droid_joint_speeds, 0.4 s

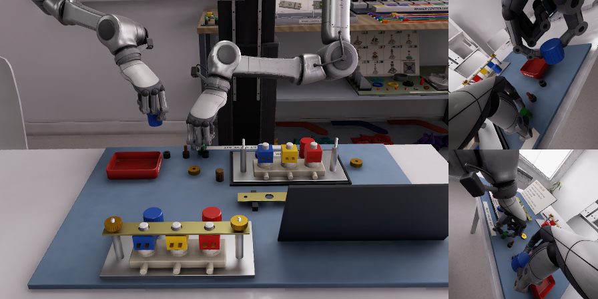R joints 12 69 -52 133 29 -44 31, 443 -253 104, 0 0 -100, 75 67 0, 15, tips 16 30 122, 18 73 124, 7 48 68, -11 47 60. L joints 26 7 -70 98 -4 -77 57, 470 -132 33, 0 0 -100, -91 42 0, 6, tips 17 -34 122, 19 -66 124, 7 -47 80, -11 -43 71. Torso joints 782. Base. Camera 1364 -44 518, -88 -3 -48, -2 100 -2

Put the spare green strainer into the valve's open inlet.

[0.00, 0.00, 0.00, 0.00, 0.00, 0.00, 0.00, 1.00, 0.000, 0.000, 0.000, 0.000, 0.000, 0.000, 0.000, 0.000, 0.000, 0.000, 0.000, 0.000, 0.01, 0.00, 0.01, 0.04, 0.01, -0.05, -0.01, 1.00, -0.002, -0.006, -0.004, 0.002, 0.005, -0.006, 0.000, 0.000, -0.010, 0.000, 0.000, -0.008, 0.000, 0.000, 0.000, 0.000]
